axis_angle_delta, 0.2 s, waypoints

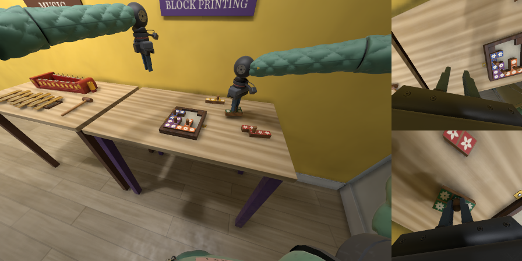R 737 -296 62, 0 0 -100, -54 84 0, 17. L 917 152 232, 0 0 -100, -81 -58 0, 30. Camera 147 -13 442, 75 -9 -66, -12 -99 0

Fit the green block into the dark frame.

right position: -1.4 5.2 2.0; rotation: 0.00 0.00 1.00 18.0; gripper: 0.0
left position: -0.1 0.0 0.0; rotation: -0.28 -0.20 -0.94 0.6
